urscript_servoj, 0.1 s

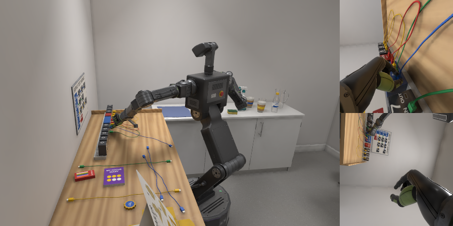R joints -13 43 53 119 125 -71 -104, 366 -368 328, 92 27 -27, -15 90 40, 7, tips 15 31 124, 15 63 126, 7 43 74, -10 40 66, -21 39 60. L joints 89 94 -125 104 -18 -14 44, 433 536 55, 49 57 -65, -75 66 1, 0, tips 20 -36 124, 18 -59 126, 7 -45 63, -10 -43 56, -22 -42 51. Torso joints 439. Base. Camera -1056 1315 781, 70 -63 -35, -66 -75 3
servoj([-0.2182, 0.7455, 0.9314, 2.0803, 2.1859, -1.2439, -1.8140]) # right
rq_move(236) # right
set_thumb([0.015, 0.031, 0.124]) # right
set_index([0.015, 0.063, 0.126]) # right
set_middle([0.007, 0.043, 0.074]) # right
set_ring([-0.010, 0.040, 0.066]) # right
set_little([-0.021, 0.039, 0.060]) # right
servoj([1.5489, 1.6484, -2.1853, 1.8196, -0.3108, -0.2525, 0.7691]) # left
rq_move(254) # left
set_thumb([0.020, -0.036, 0.124]) # left
set_index([0.018, -0.059, 0.126]) # left
set_middle([0.007, -0.045, 0.063]) # left
set_ring([-0.010, -0.043, 0.056]) # left
set_little([-0.022, -0.042, 0.051]) # left
set_torso([0.439])
set_base([0.000, 0.000, 0.0000])

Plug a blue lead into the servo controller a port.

servoj([-0.2170, 0.7479, 0.9266, 2.0831, 2.1827, -1.2390, -1.8116]) # right
rq_move(237) # right
set_thumb([0.016, 0.032, 0.125]) # right
set_middle([0.007, 0.044, 0.074]) # right
set_little([-0.021, 0.039, 0.059]) # right
servoj([1.5396, 1.6399, -2.1726, 1.7974, -0.2946, -0.2387, 0.7418]) # left
rq_move(255) # left
set_thumb([0.018, -0.060, 0.114]) # left
set_index([0.020, -0.034, 0.114]) # left
set_ring([-0.011, -0.042, 0.056]) # left
set_base([0.000, 0.000, -0.0001])
